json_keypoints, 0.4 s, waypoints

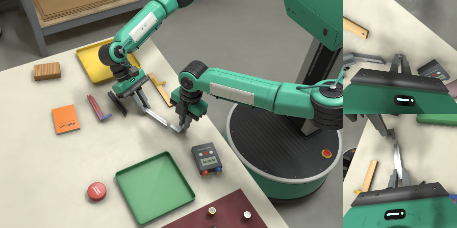R 737 -85 19, -19 62 -76, 95 30 1, 12. L 661 43 26, 10 2 -99, -30 95 -1, 9. Camera 1123 645 1036, -35 -51 -79, -85 53 3
{"right": {"points": [760.0, -159.3, 111.0, 721.5, -90.3, 19.2, 752.2, -80.5, 19.4]}, "left": {"points": [648.7, 40.2, 145.7, 656.6, 57.0, 26.2, 665.2, 29.3, 26.4]}}

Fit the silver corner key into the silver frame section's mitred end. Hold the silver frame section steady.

{"right": {"points": [759.9, -159.4, 109.7, 727.2, -88.4, 18.1, 746.3, -82.3, 18.2]}, "left": {"points": [650.4, 39.3, 142.8, 659.8, 51.9, 23.4, 665.8, 32.9, 23.5]}}
